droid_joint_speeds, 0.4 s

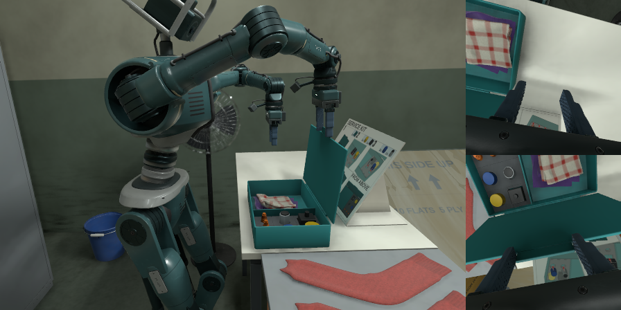R joints 116 0 -114 71 121 -77 51, 495 48 1115, 5 1 -100, -20 98 0, 80. L joints 103 72 -106 133 91 -84 71, 330 267 1025, 0 0 -100, -19 98 0, 50. Torso joints 467. Base. Camera 389 -893 1309, -18 94 -28, 98 18 -3

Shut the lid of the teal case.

[0.30, 0.27, -0.02, 1.06, -0.22, 0.40, 0.69, 0.30, -0.01, 0.00, 0.00, -0.01, 0.00, 0.00, -0.01, 0.55, 0.001, 0.000, 0.000, 0.000]
